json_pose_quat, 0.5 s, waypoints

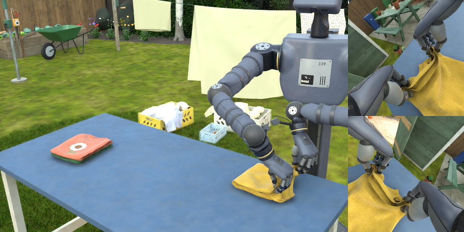R 558 -49 64, -16 -11 -98, 0 99 -11, 0, tips 15 37 123, 22 51 126, 3 47 125, -12 47 122, -28 49 109. L 424 -4 64, 0 -16 -99, -68 -72 12, 3, tips 16 -32 125, 21 -51 126, 4 -50 126, -13 -47 122, -28 -49 109. Base. Camera 1767 136 785, -84 -40 -35, -42 91 -4
{"right": {"position": [0.558, -0.049, 0.064], "rotation": [0.082, -0.006, -0.995, 0.054], "gripper": 0.000, "thumb": [0.015, 0.037, 0.123], "index": [0.022, 0.051, 0.126], "middle": [0.003, 0.047, 0.125], "ring": [-0.012, 0.047, 0.122], "little": [-0.028, 0.049, 0.109]}, "left": {"position": [0.424, -0.004, 0.064], "rotation": [0.075, 0.928, -0.363, 0.030], "gripper": 0.003, "thumb": [0.016, -0.032, 0.125], "index": [0.021, -0.051, 0.126], "middle": [0.004, -0.050, 0.126], "ring": [-0.013, -0.047, 0.122], "little": [-0.028, -0.049, 0.109]}, "base": [0.000, 0.000, 0.000]}

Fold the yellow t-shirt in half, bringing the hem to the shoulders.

{"right": {"position": [0.556, -0.052, 0.078], "rotation": [0.079, -0.005, -0.996, 0.047], "thumb": [0.022, 0.079, 0.098], "index": [0.018, 0.022, 0.110], "middle": [0.006, 0.035, 0.117], "little": [-0.027, 0.049, 0.109]}, "left": {"position": [0.423, -0.007, 0.078], "rotation": [0.068, 0.929, -0.363, 0.029], "gripper": 0.000, "thumb": [0.022, -0.080, 0.097], "index": [0.018, -0.022, 0.110], "middle": [0.005, -0.036, 0.118]}}
